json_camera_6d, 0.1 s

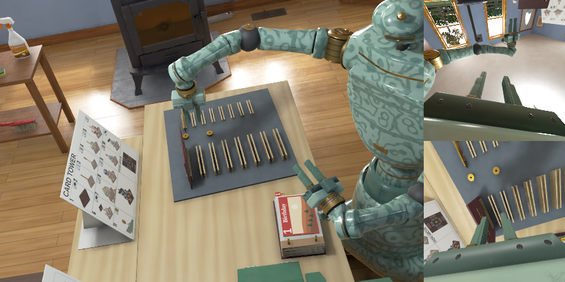R -64 -79 1681, 15 71 68, 99 -12 -10, 28. L 267 75 1389, -52 -74 43, -81 26 -53, 36. Base. Camera 1257, -16 -72 -67
{"right": {"position": [-0.064, -0.079, 1.681], "rotation": [-0.012, -0.690, 0.723, 0.988, -0.118, -0.096], "gripper": 0.028}, "left": {"position": [0.267, 0.075, 1.389], "rotation": [-0.277, 0.623, 0.731, -0.808, 0.261, -0.528], "gripper": 0.036}, "base": [0.000, 0.000, 0.000]}

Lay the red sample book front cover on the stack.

{"right": {"position": [-0.064, -0.079, 1.681], "rotation": [-0.012, -0.690, 0.723, 0.988, -0.118, -0.096], "gripper": 0.028}, "left": {"position": [0.267, 0.075, 1.388], "rotation": [-0.276, 0.624, 0.731, -0.808, 0.261, -0.528], "gripper": 0.036}, "base": [0.003, -0.004, 0.015]}
